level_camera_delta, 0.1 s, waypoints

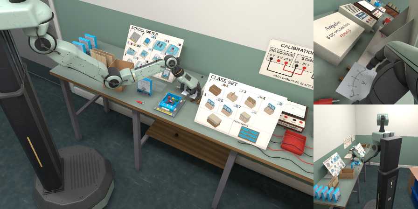R 237 1071 1262, 8 99 12, 90 -2 -43, 57, tips 20 6 149, 20 109 150, 8 54 76, -13 51 68. Base. Camera 1947, 2 68 73, 100 -2 0

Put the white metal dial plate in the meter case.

R411488480489502510485t500513501i501487501m500500500r500500500 B500500500
